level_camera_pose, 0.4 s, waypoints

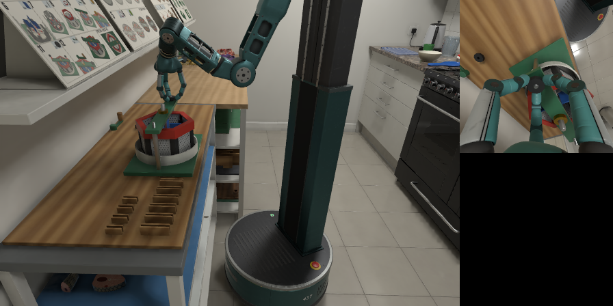R -217 336 1081, 0 100 0, 48 0 -88, 26, tips 0 -22 152, 18 11 153, -18 11 153. Base. Camera 527, 0 47 88, 100 0 0
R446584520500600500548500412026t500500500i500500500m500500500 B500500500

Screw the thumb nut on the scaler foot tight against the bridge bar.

R446584520500600500547500412034t500494499i505503499m495503499
